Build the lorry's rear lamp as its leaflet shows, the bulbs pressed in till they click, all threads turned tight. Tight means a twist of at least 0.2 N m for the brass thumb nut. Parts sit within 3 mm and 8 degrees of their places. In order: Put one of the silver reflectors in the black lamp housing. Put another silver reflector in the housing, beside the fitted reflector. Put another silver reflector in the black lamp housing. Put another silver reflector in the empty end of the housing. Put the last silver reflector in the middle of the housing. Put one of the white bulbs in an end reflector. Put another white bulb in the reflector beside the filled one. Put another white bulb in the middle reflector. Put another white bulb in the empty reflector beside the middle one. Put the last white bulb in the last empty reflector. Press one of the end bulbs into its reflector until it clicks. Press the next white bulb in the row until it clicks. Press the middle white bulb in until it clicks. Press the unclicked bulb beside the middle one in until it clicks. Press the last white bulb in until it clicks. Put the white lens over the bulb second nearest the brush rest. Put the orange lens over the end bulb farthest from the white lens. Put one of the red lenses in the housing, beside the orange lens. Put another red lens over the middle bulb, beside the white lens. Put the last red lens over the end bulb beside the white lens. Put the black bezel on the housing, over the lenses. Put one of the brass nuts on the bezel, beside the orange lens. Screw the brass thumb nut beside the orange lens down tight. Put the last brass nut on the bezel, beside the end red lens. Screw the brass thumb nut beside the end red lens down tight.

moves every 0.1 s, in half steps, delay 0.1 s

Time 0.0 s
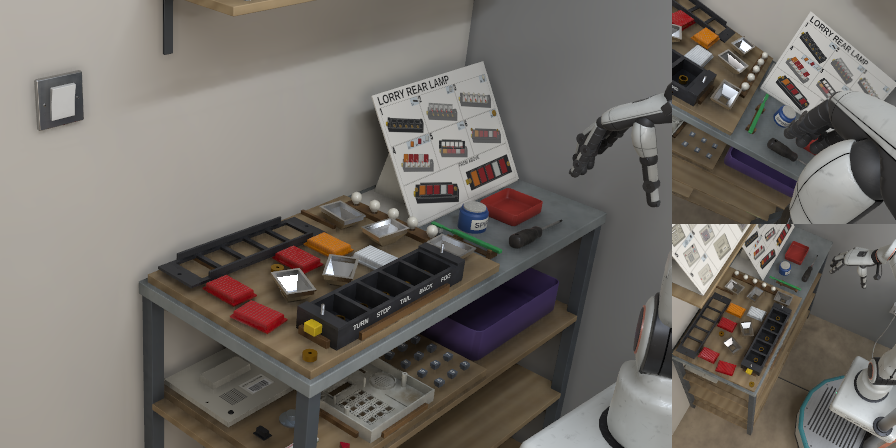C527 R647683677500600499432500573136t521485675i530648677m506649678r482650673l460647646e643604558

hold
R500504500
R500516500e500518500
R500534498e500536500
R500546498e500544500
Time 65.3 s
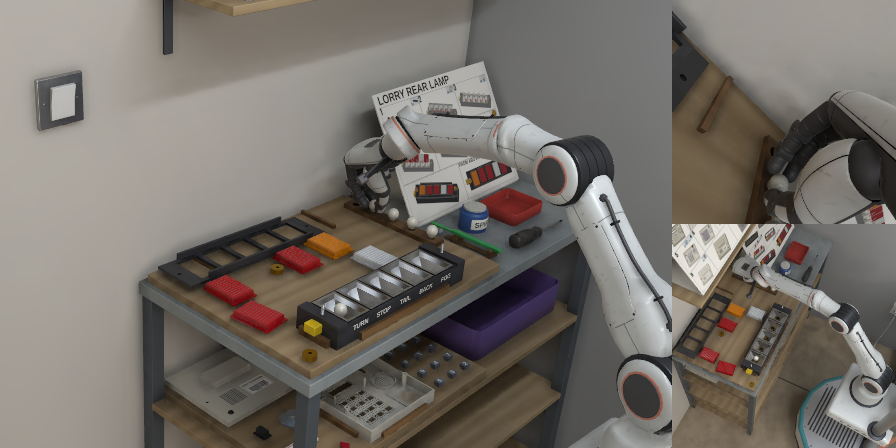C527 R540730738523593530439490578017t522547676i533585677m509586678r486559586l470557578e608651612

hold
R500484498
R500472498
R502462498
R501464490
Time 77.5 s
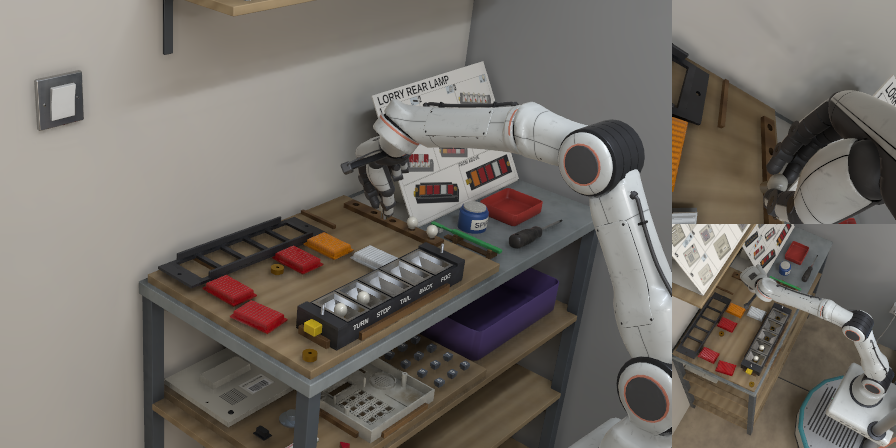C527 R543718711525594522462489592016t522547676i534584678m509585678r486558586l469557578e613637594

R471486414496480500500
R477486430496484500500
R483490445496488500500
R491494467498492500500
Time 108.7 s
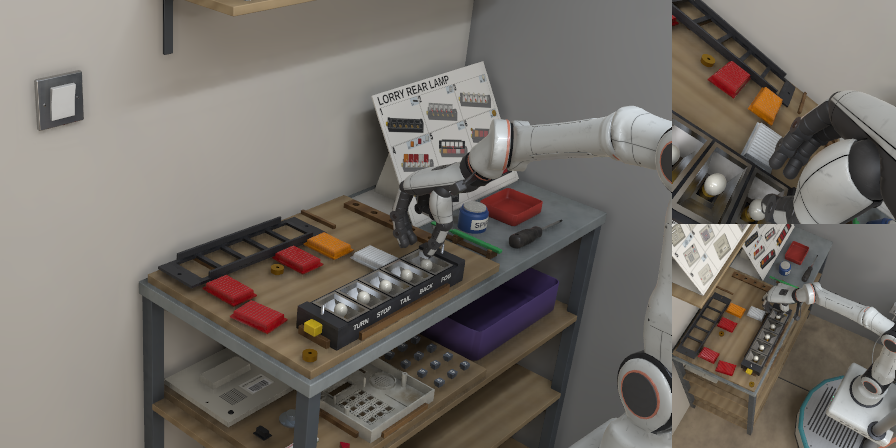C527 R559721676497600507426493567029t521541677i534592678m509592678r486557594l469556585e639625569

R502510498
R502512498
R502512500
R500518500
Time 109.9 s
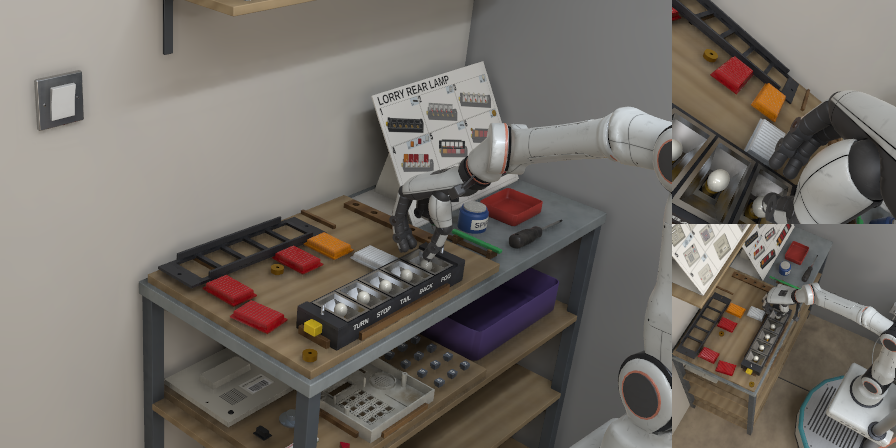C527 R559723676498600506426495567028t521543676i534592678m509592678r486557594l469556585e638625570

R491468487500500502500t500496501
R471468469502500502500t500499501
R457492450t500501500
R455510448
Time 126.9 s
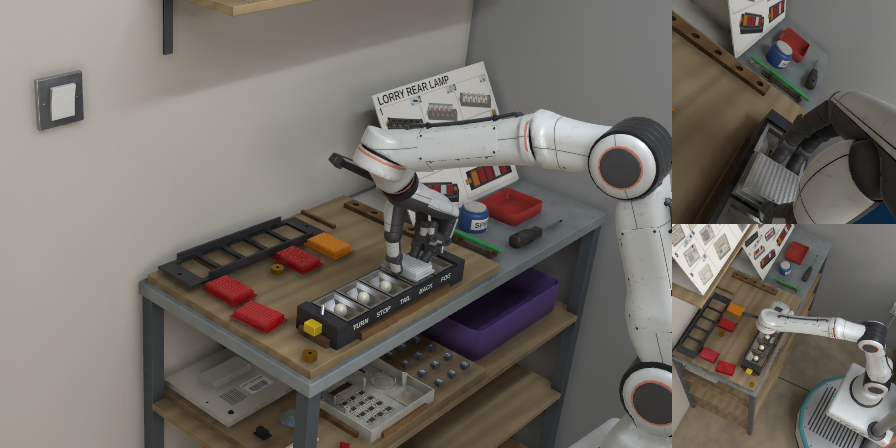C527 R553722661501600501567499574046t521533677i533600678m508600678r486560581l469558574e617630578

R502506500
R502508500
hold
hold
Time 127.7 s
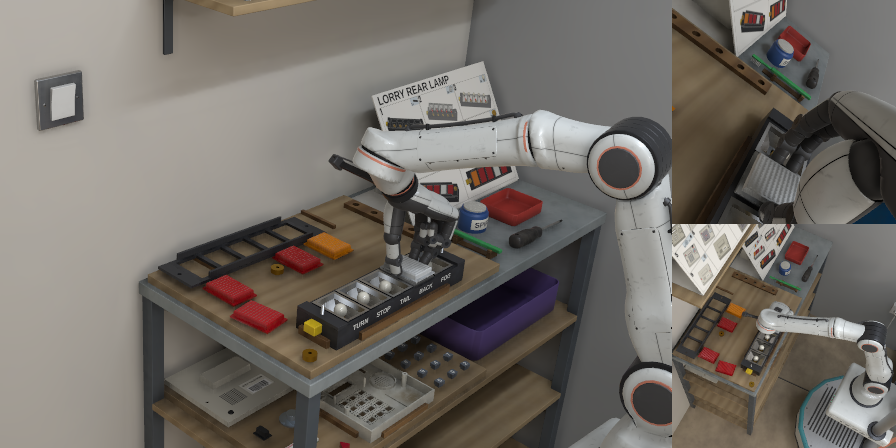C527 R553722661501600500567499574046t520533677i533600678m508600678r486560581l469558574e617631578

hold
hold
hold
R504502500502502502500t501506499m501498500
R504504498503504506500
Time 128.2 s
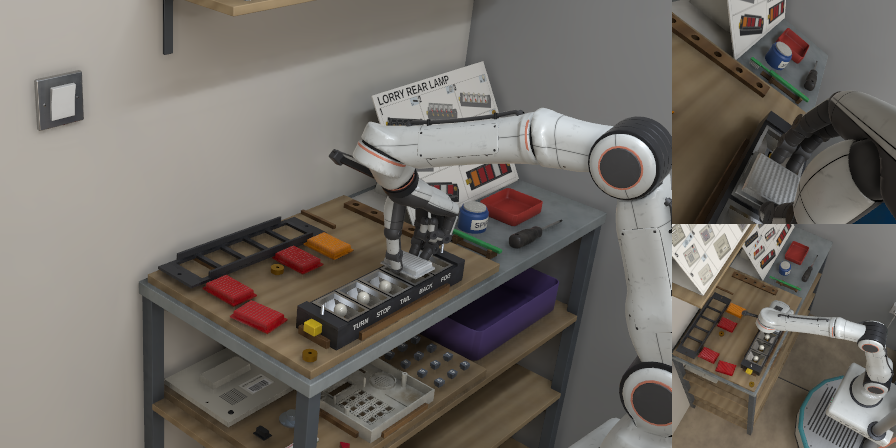C527 R553721661501600500567499574046t520533677i533600678m508600678r486560581l469558574e617630578

R504504498
R504504500
R502504500
R502504500
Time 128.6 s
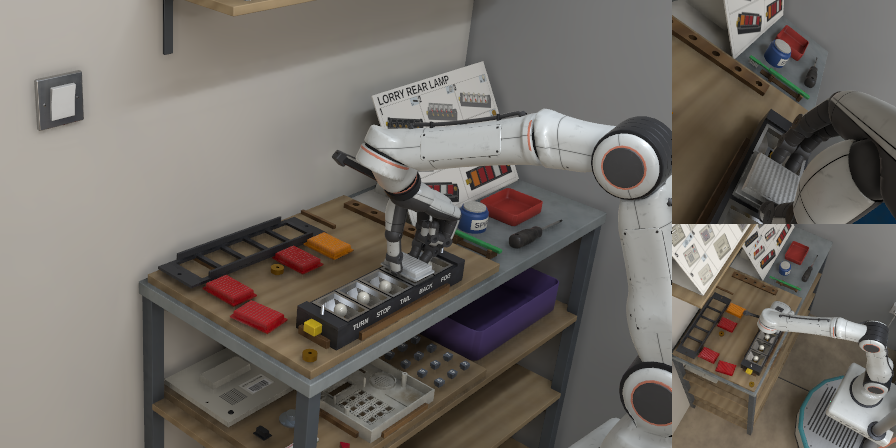C527 R553722661499600501568500573047t521533677i534600678m510601678r486560581l469558574e618630577

R502506500
R502508500
R502506500
hold
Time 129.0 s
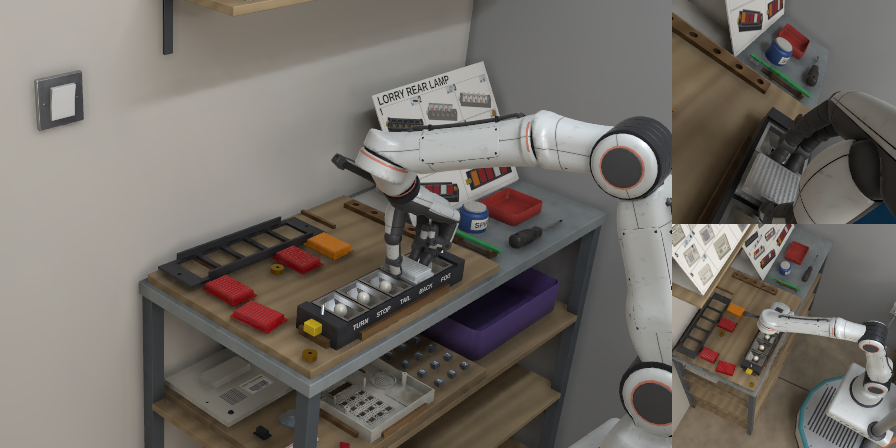C527 R553723661499600501568500573046t521533677i534600678m510601678r486560581l469558574e618630577

Rt502505499m499497499
hold
Rt502504499
Rt500502500i500499500m500499500
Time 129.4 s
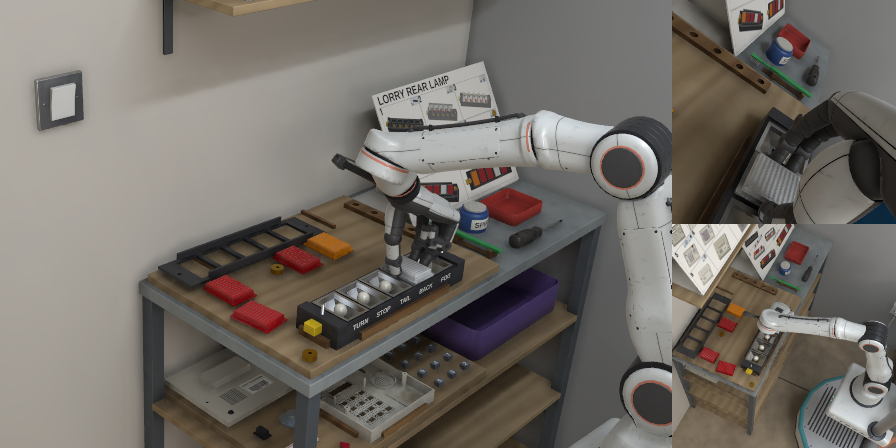C527 R553723661499600501568500573047t521533677i534600678m509601678r486560581l469558574e618630577

Rt499500500i500501500m501501500
Rt499499500i500502500m501502500
Rt500498500i500502500m500503500
Rt500497500i500503500m500503500
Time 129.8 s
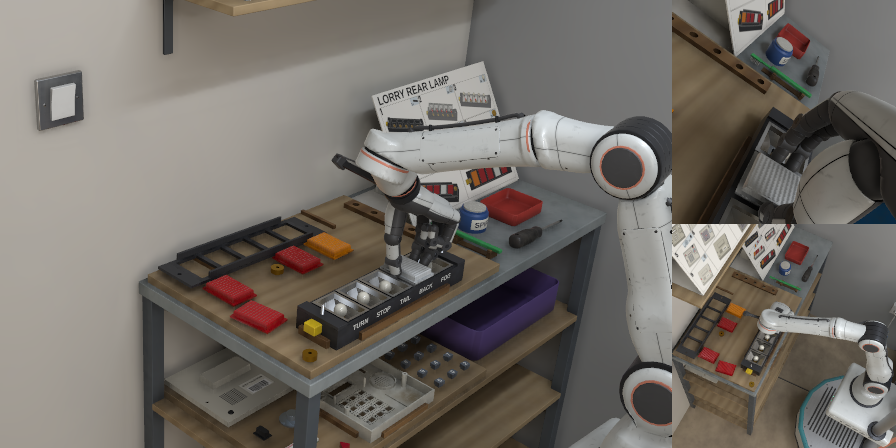C527 R553723661499600501568500573049t521531677i534602678m509602678r486560581l469558574e618630577

Rt500496500i500504500m500504500
Rm500504501
Rt500499500i500503500m500504501
Ri500501500
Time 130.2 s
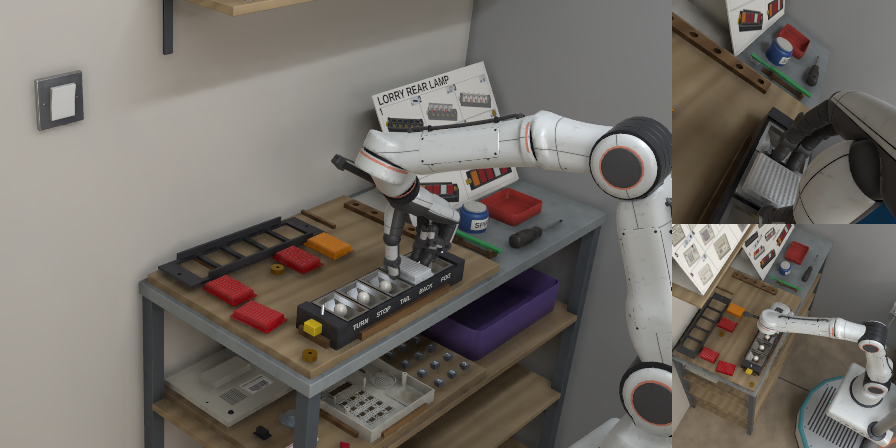C527 R553724661499600501568500573056t521528677i534606678m509604677r486560581l469558574e618630577

Ri500499500m500504501
hold
Rr501500500l499500500
R502496500t500496500i500503500m501507501r501499502l500499502
R502476500t500491500i500509500m500514501r501497505l500498505
R498454504500494500500t501489500i500511500m500516501r500496505l501499505
R489456515500482500500m499505500r499497505l501500504
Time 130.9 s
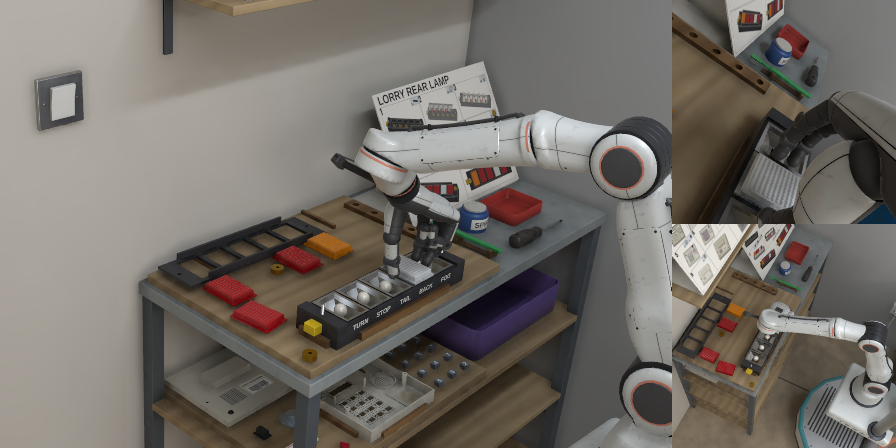C527 R553722661499600501568500573066t521524677i534609678m510613678r487558584l469557577e618630577

R478480524500470500500m500498499r499499503l500501504
R473498529500464500500m500496499r500500503l500500502
R473504529500460502500r500500503l500500502
R473508527502462502500l501499502
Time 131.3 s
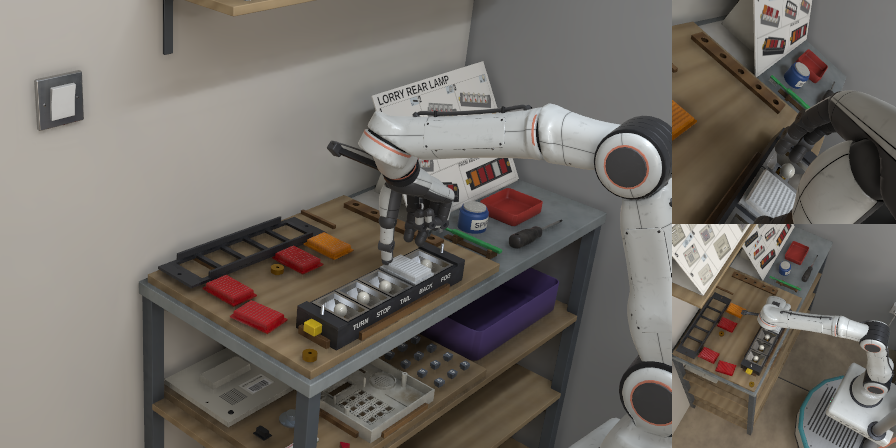C527 R549716666500600501552500585079t521516677i534616678m509617678r486556590l469557582e619630577

R473508527502462502500r500501502
R473510527502462502500r500501502
R473510529502462502500l500499501
R473508529502462502500
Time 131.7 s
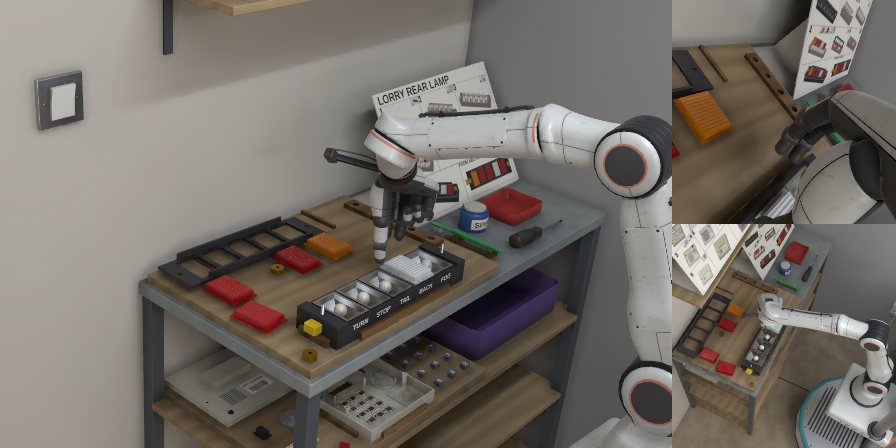C527 R542719672500600500526500597079t522516677i534616678m509617678r486556593l470556584e620630578

R475508527500462502500
R473508527500462504500
R473508529502462504500
R473508529502462504500
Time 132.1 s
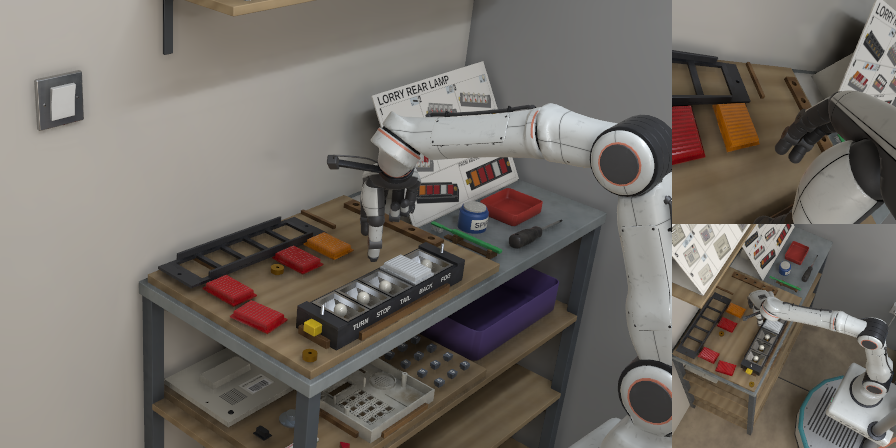C527 R536721679500600499497501600079t522516677i534616678m509617678r486556593l469555584e619631581

R473508529502462502500
R473508529502462502500
R473508529502462504500
R473508527500462504500
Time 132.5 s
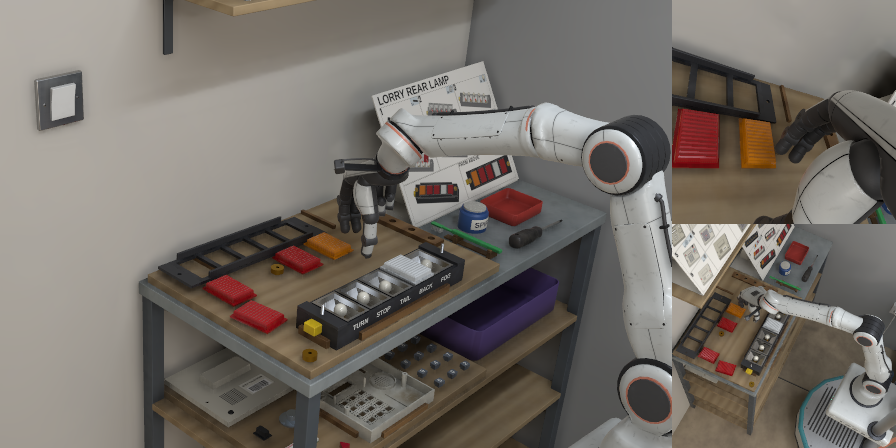C527 R530723685501600500468500595079t522516677i534616678m509617678r486556593l469555584e617633586

R473508529500464504500
R473510529502464504500
R475510529502462504500
R475508527500464504500
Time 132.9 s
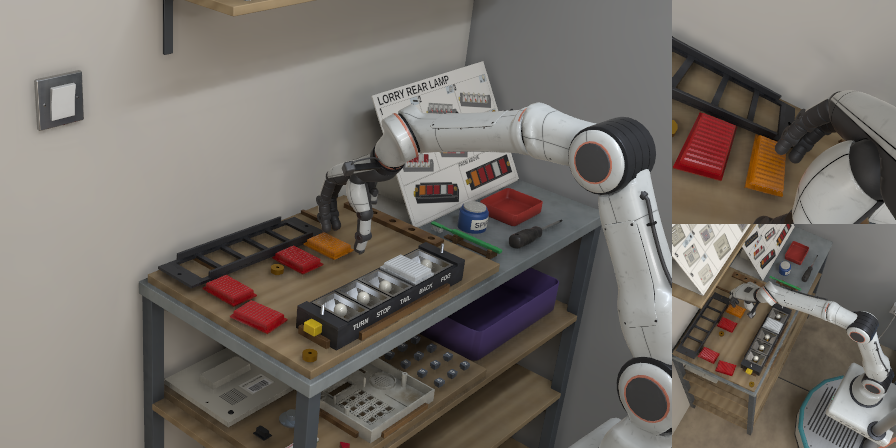C527 R523726691500600500443500582079t522516677i534616678m509617678r486556593l469555584e614636592

R478506524500470504500
R485504514500482504500
hold
R502498498500500502500
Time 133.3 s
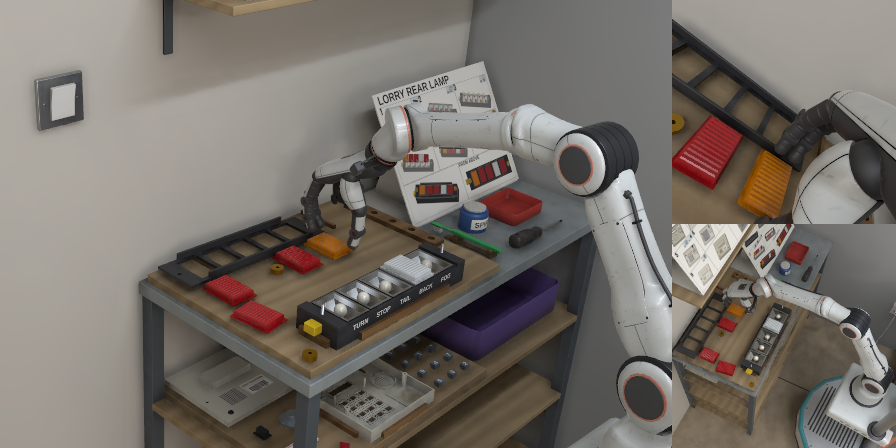C527 R518728696500600500426499567079t522516677i534616678m509617678r486556593l469555584e611640599

hold
hold
R500498500
hold
R502500498
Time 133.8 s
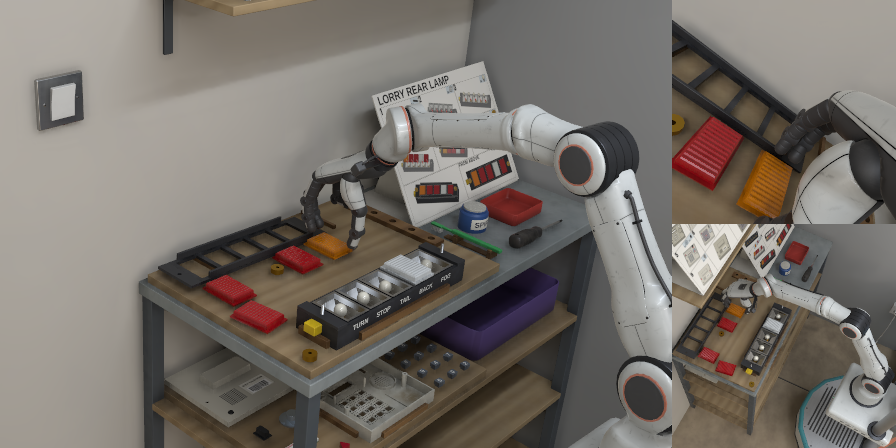C527 R518727696499600501426499567079t522516677i534616678m509617678r486556593l469555584e612640599

R504504498
R502508498
R502512500
R502512498500498500500
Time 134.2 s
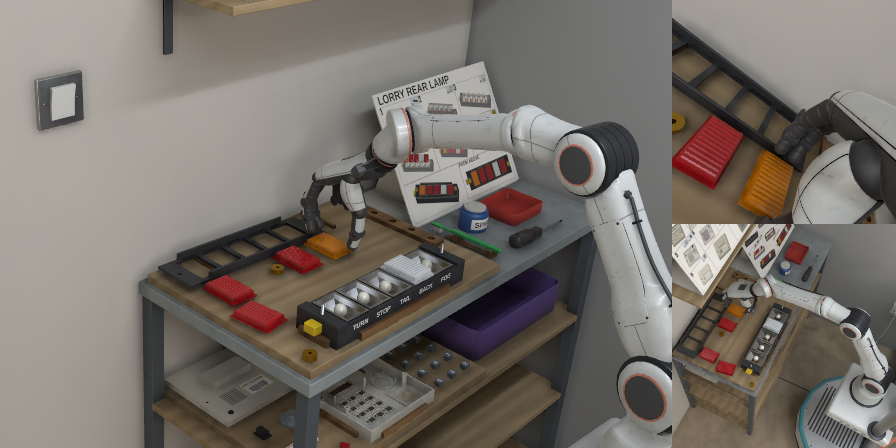C527 R518729696499600501426499567079t522516677i534616678m509617678r486556593l469555584e612640599

R502508500
R504502498
R509500493
R513500489
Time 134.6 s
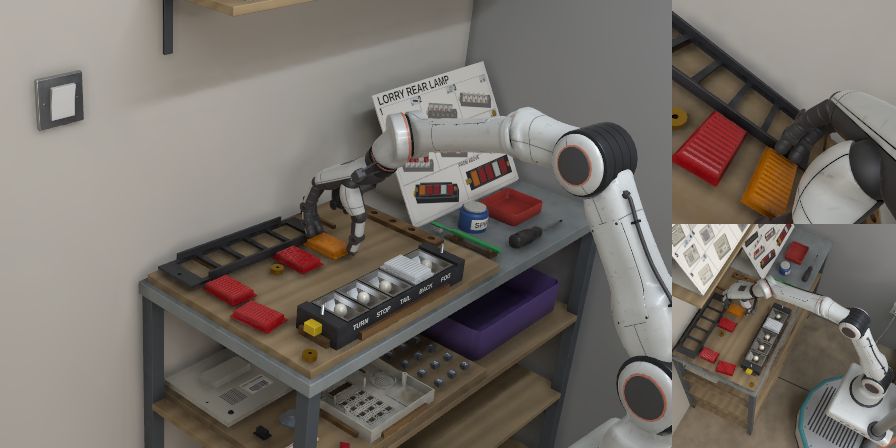C527 R519731696499600501426499567080t522516677i534617678m509617678r486556593l469555584e612640599

R513500489
R513500489
R513500489
R509498491m499499501
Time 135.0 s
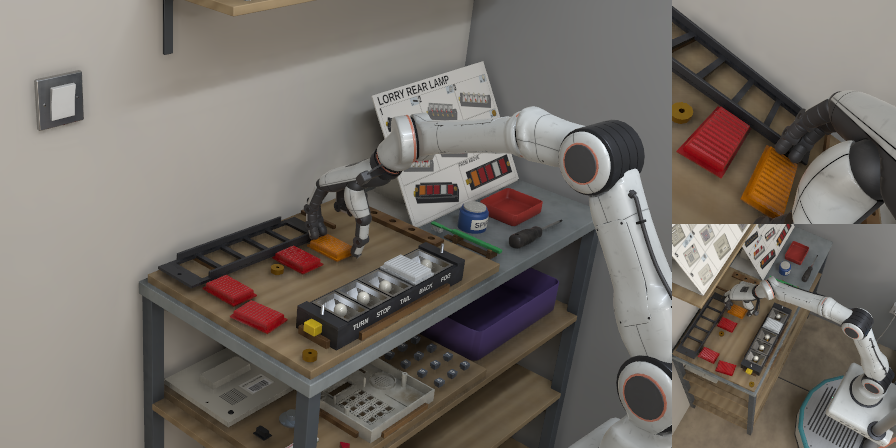C527 R521731694498600501426498567080t522516677i534617678m509618678r486556593l469555584e614638597

R504496498m499498501
R496496504
R491500509m500498500
R491506509m500500499
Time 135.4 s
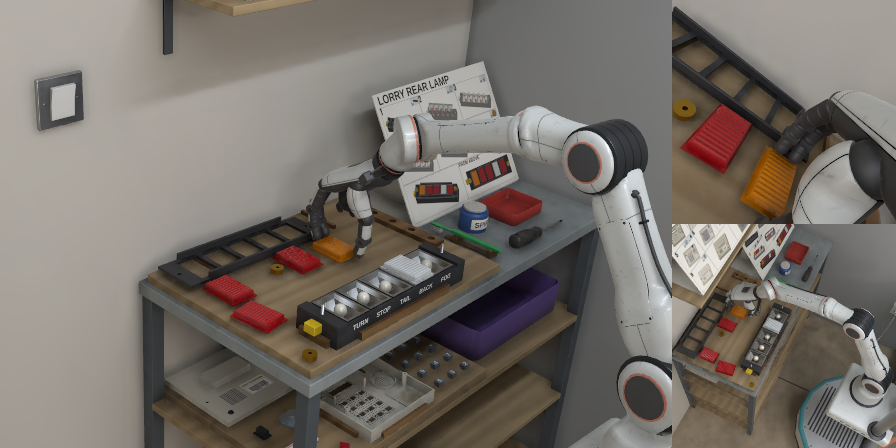C527 R521730693499600501426498567079t522516677i534617678m508616679r486556593l469555584e614638597

R494514505
R498514500
hold
R502500500
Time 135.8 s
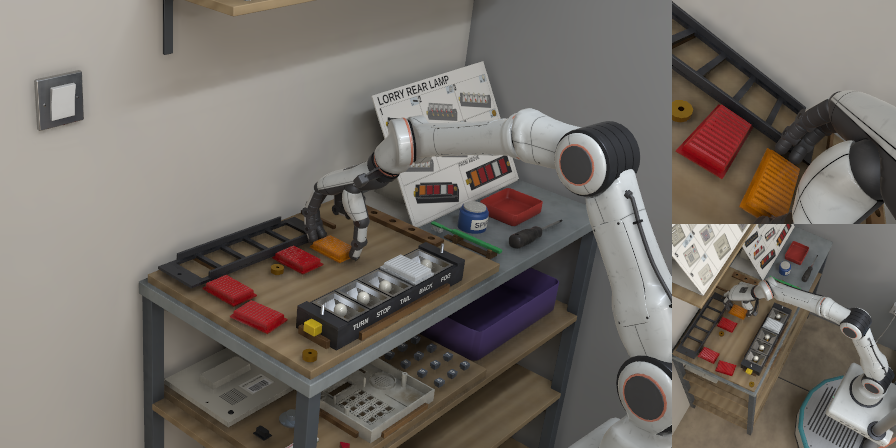C527 R520733695499600500426499567079t522516677i534617678m508616678r486556593l469555584e612640599

hold
hold
Rt500505500i500494500m501495500
Ri500490500
Rt500505500i500500499m500495500
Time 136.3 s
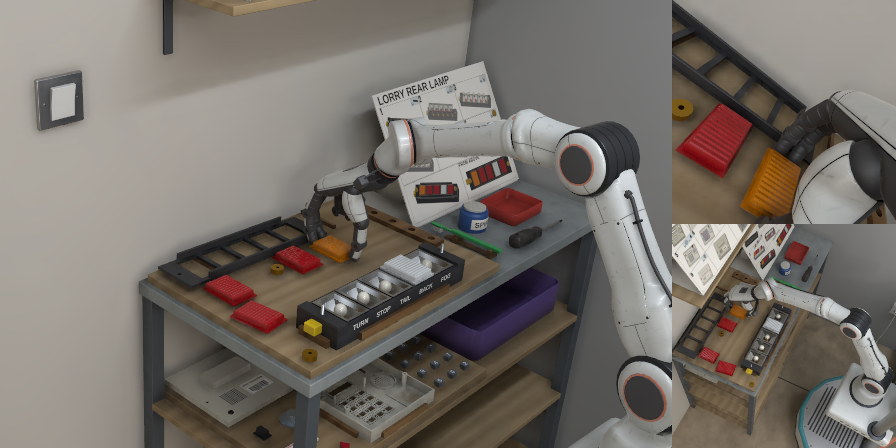C527 R520733695499600501426499567075t522518677i534614678m509614678r486556593l469555584e612640599

Rt500503500i500501500m499500500
Rt500506500i500499500m499500500r500501497l501501497
Rr500500496l501501496
Rt501507500i500496500m500497500r500500496
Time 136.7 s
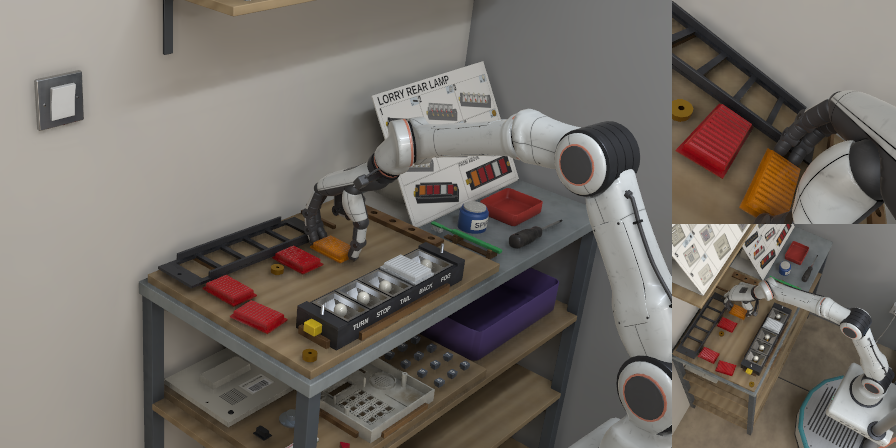C527 R520733695499600501426499567072t521519677i534613678m508613678r486557591l470556583e612640599

Rr500500496l501501496
Rm500496499r499500496
Rt500507499r499501496l500501497
Rr500501496l500501497
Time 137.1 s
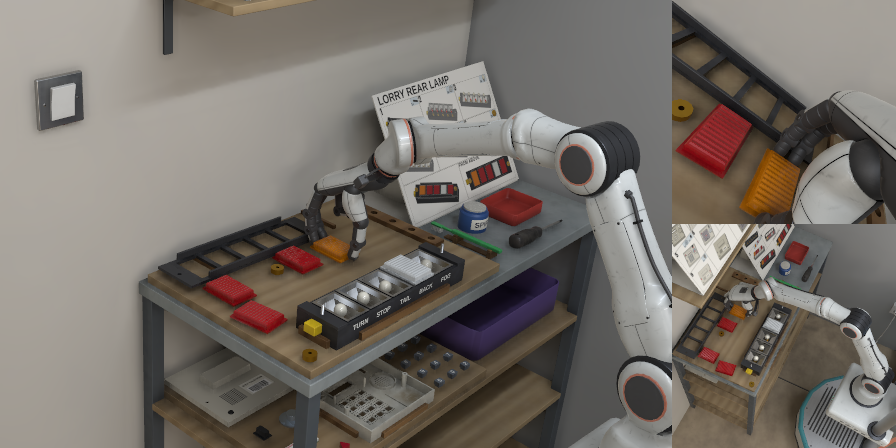C527 R520733695499600500426499567071t521520677i534612678m509612678r486557587l470557578e612640599

R502498500
R502494500r500502498l500501498
R504486500
R502474500
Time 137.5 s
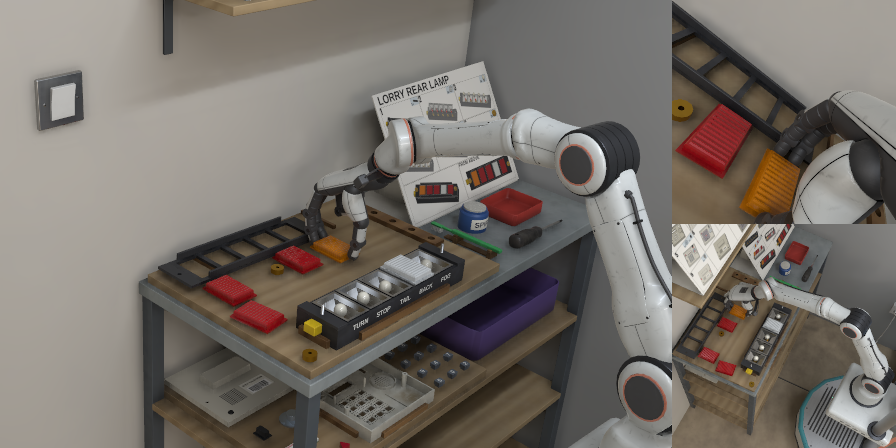C527 R520733695499600500426499567071t521520677i534612678m509612677r486558583l470558575e612640599

R502466482t501507500i499496500r499502499
R501466452
R503470425
R503476409
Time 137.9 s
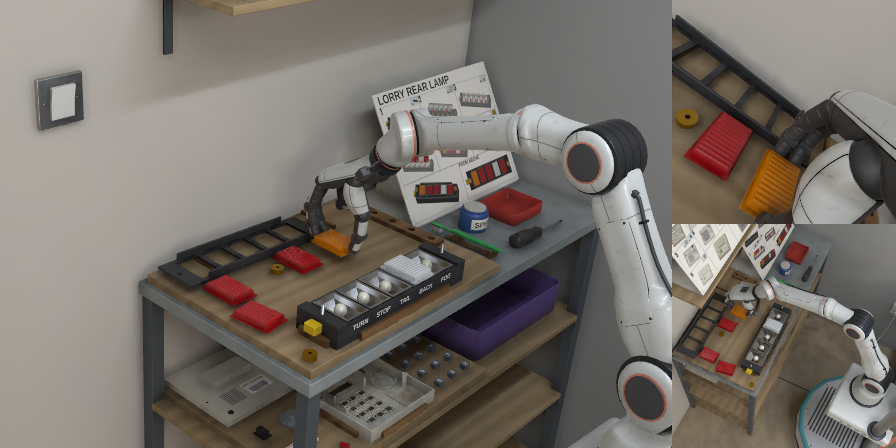C527 R520727690499600501426499567070t522520677i533612678m509612677r486560582l469559574e614637595

R502482403
R500482400
R500482400
R502482401498502498500
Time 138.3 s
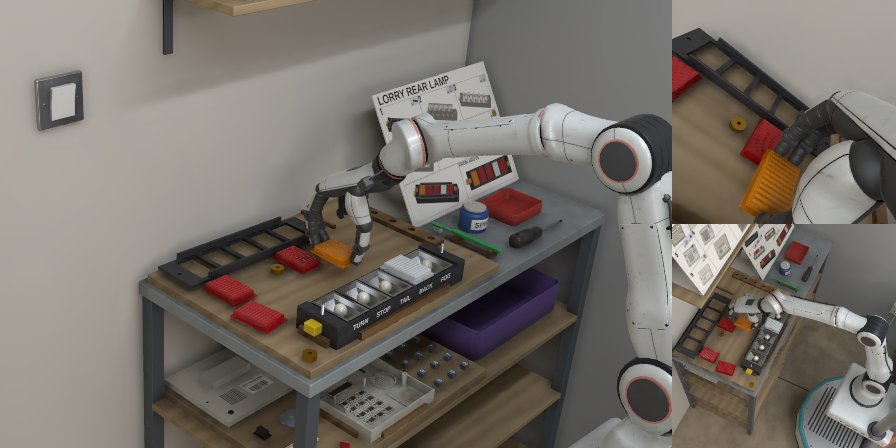C527 R520723670498600502426498567070t522520677i533612678m508612677r485560582l469559574e621630582

R502482401
R502482399
R502482399
R502484403
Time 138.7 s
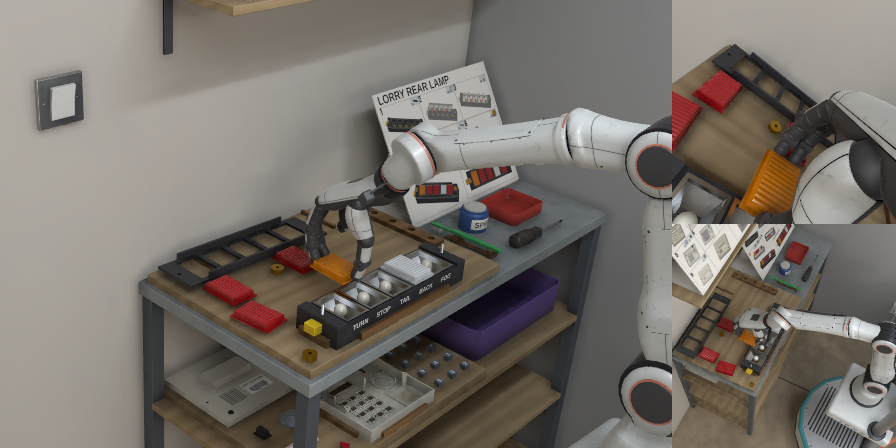C527 R520719648498600502427498568070t522520677i533612678m508612677r485560582l469559574e630626570

R502490415
R502502438
R502508462
hold
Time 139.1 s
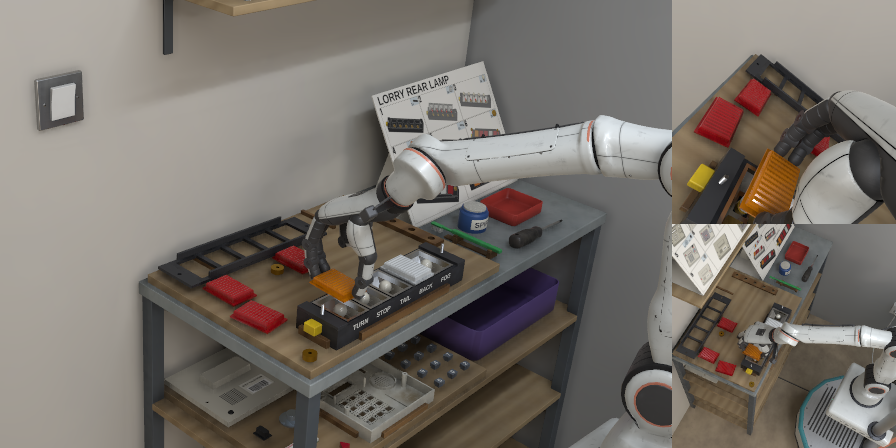C527 R520717630498600502427498568070t522520677i533612678m508612677r485560582l469559574e637625564

R500500498
hold
R502500500
R506504497500498500500t499507499
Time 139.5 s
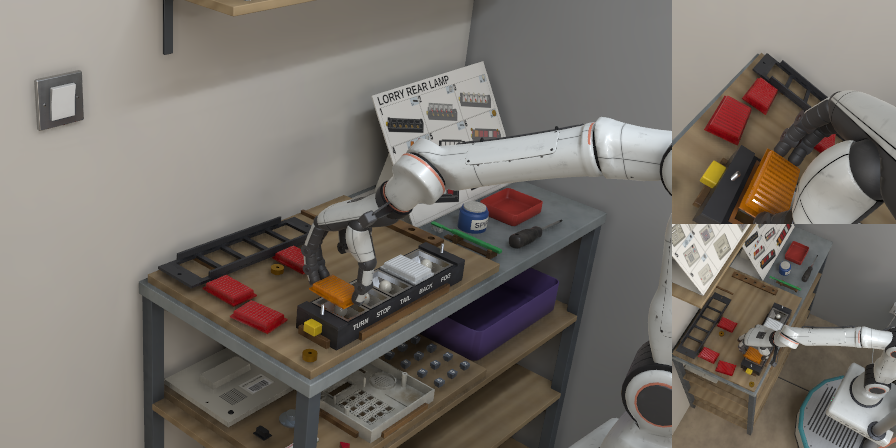C527 R520718628499600501426499568070t522520677i533612678m508612677r485560582l469559574e637625564

R511514493500494498500
R511518493500494498500
R506512495
R502504500
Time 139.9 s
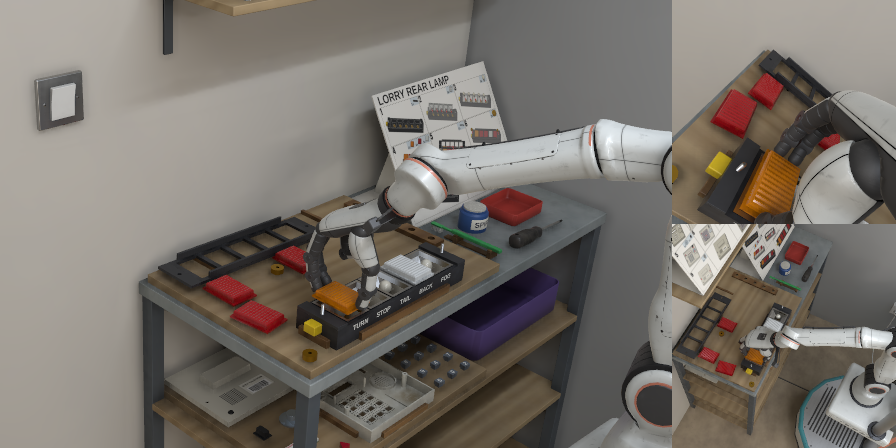C527 R521721627500600501424500565070t521520677i533612678m508612677r485560582l469559574e638625563

R502504500
R502506500
R502508500
R502506500
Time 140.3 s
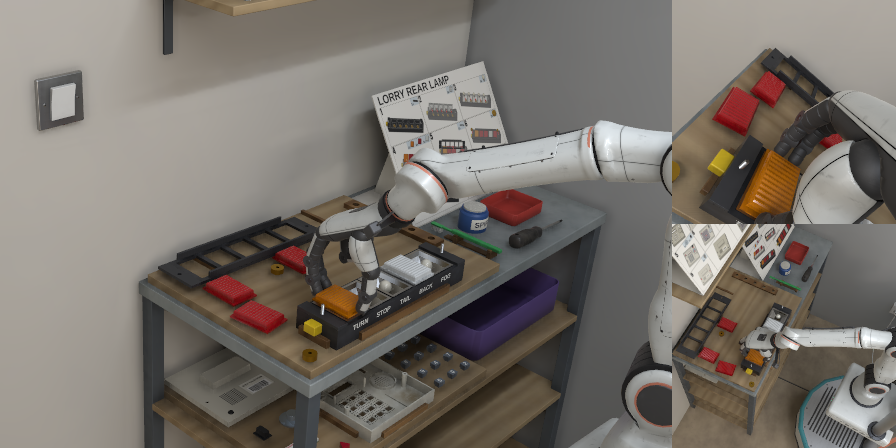C527 R521723627500600501424500565070t521520677i533612678m508612677r485560582l469559574e637625564

R502506500
hold
Rt501507500m501498501
hold
R502498500
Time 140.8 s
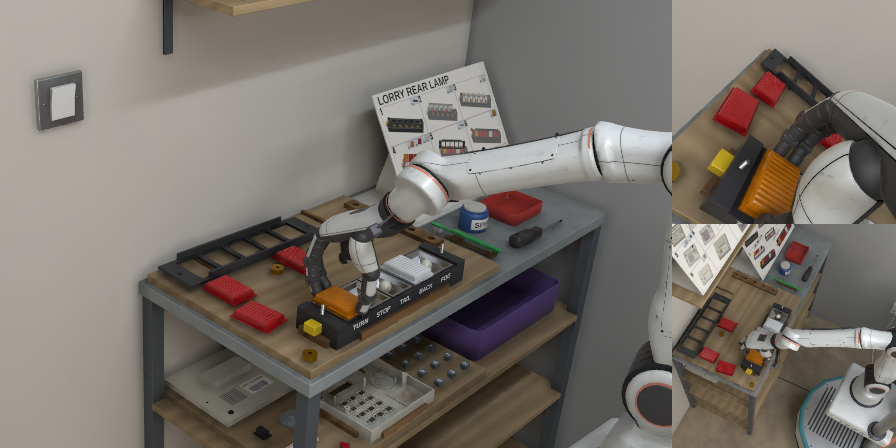C527 R521723627499600501424499565071t521520677i533611678m509611677r485560582l469559574e637625564

R502488500
R502484500
R502486500
hold
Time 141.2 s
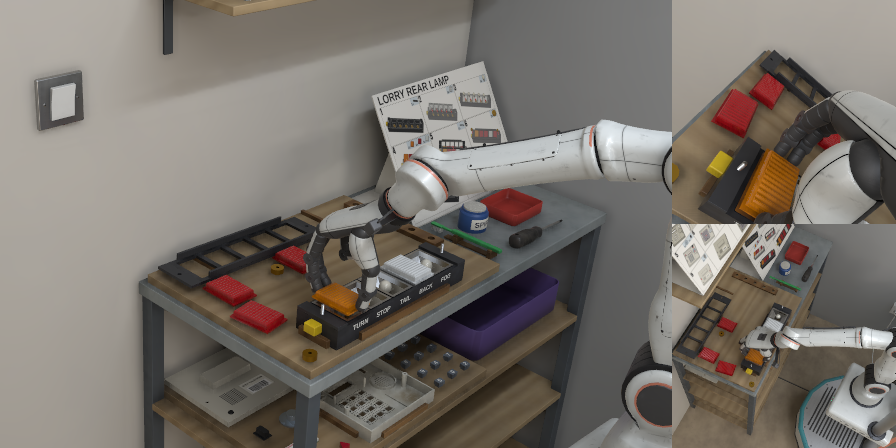C527 R521721627500600501424499565070t521520677i533612678m509612678r485560582l469559574e638625563

hold
R500500500500500502500
hold
hold
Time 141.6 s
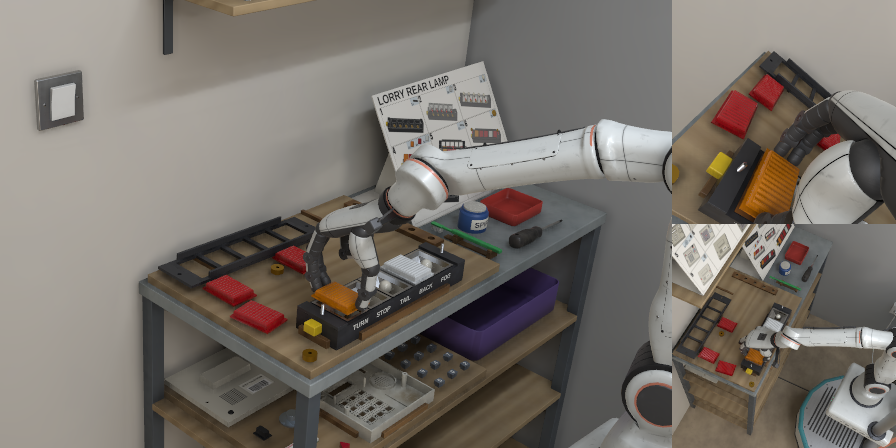C527 R521721627499600501424499565070t521520677i533612678m509612678r485560582l469559574e638625563

R502500500502502498500
R502502500502504498500
R502504500502502498500
R502504500t502507499i500497499m499497499
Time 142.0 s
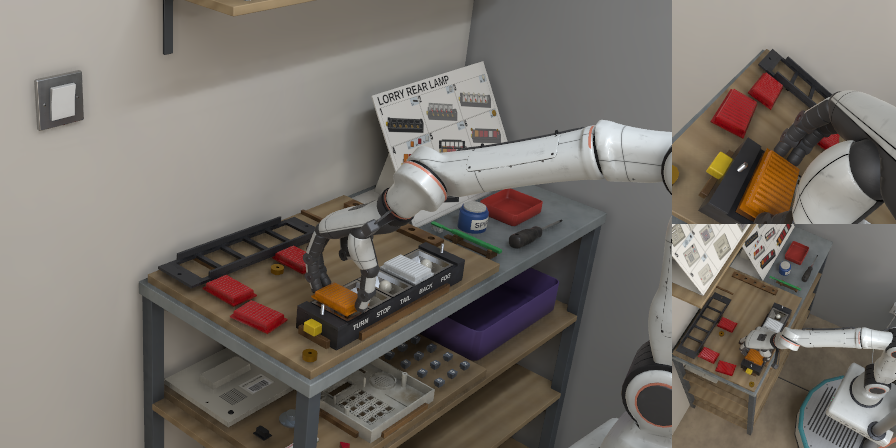C527 R521721627501600502425499567070t521520677i533612678m509612678r485560582l469559574e638625563

R502504500
R502504500
R502506500
R502508500
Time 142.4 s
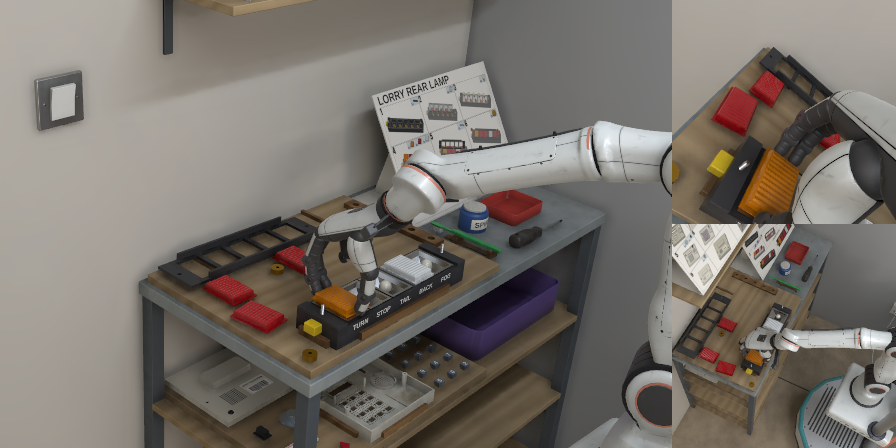C527 R521722627501600502425499566070t522520677i534612678m508612678r485560582l469559574e637625564

R502508500
hold
hold
R502494500
R502484500t499507500
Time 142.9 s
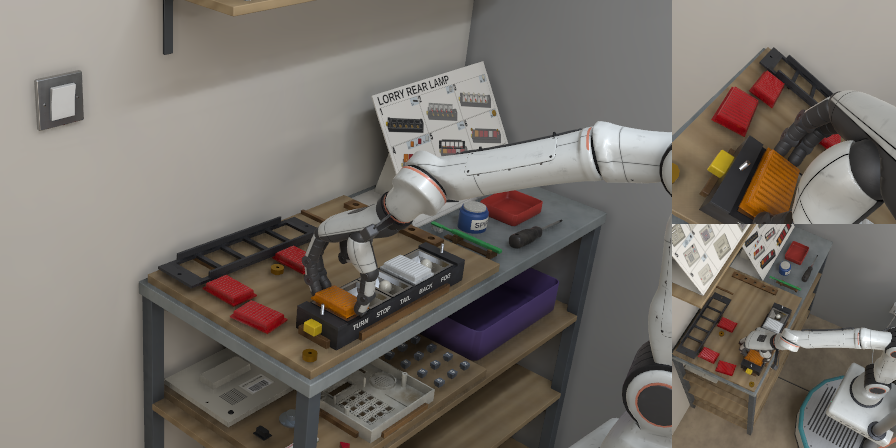C527 R521723627501600502425499566071t522520676i533612678m508611678r485560582l469559574e637625564

R502484500
hold
hold
hold
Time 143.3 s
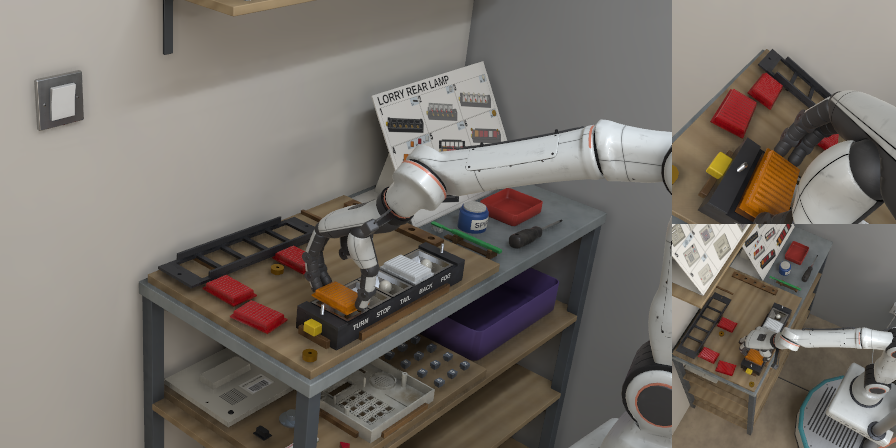C527 R521721627501600502425499566070t521520677i534612678m508612678r485560582l469559574e638625563

R504500502502498498500
R506502503506498495500
R504504504
R502506500
R502506500
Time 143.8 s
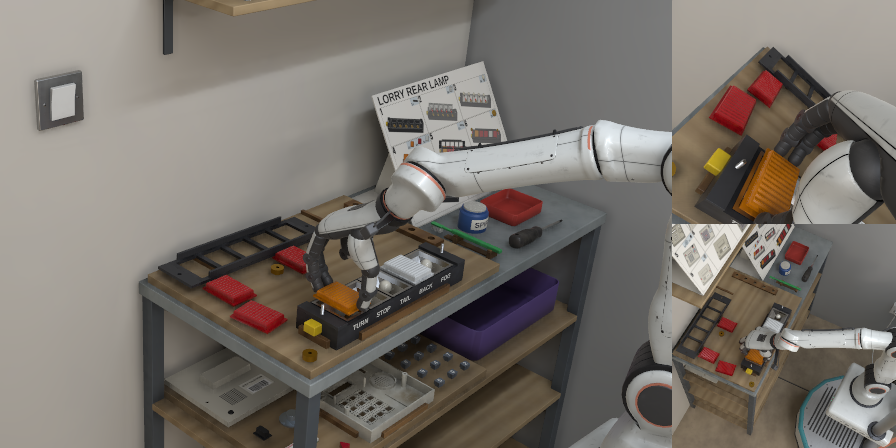C527 R522721627503600505425499566070t521520677i534612678m508612678r485560582l469559574e637625563

R502504500
R502506500
R502508500
R502508500
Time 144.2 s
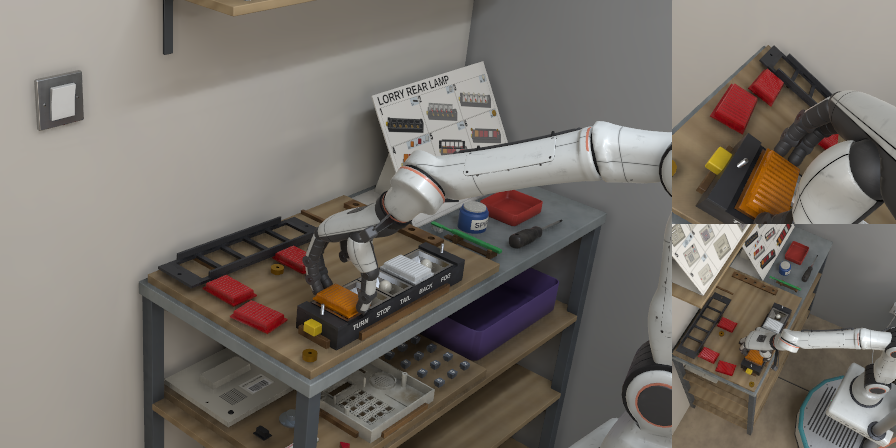C527 R522722627503600505425499566070t521520677i534612678m508612678r485560582l469559574e637625564

hold
hold
hold
R502494500
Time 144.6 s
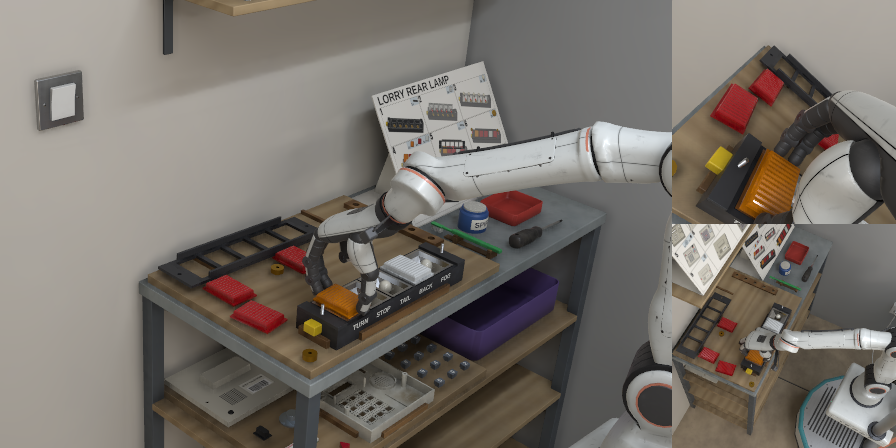C527 R522723627503600505425499566070t521520677i534612678m508611677r485560582l469559574e637625564

R502486500
R502486500500500502500
hold
R502496500
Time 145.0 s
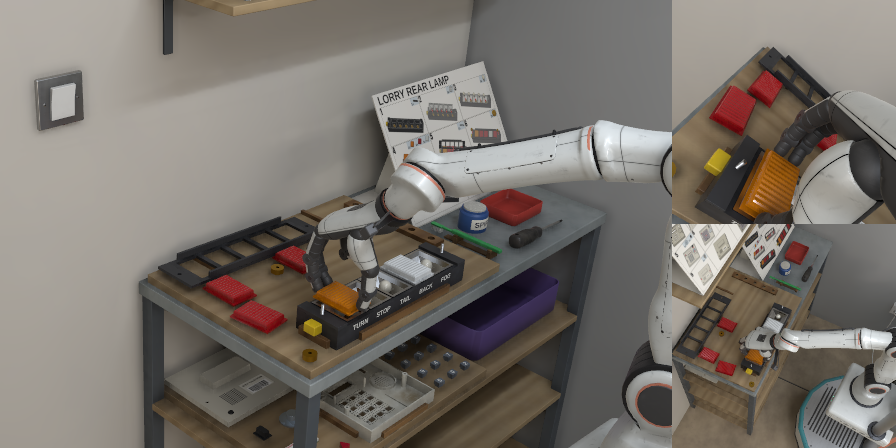C527 R522721627503600505425499566070t521520677i534612678m508612678r485560582l469559574e637625563

hold
hold
R500500498500500496500
R498502496499502494500
R498504498
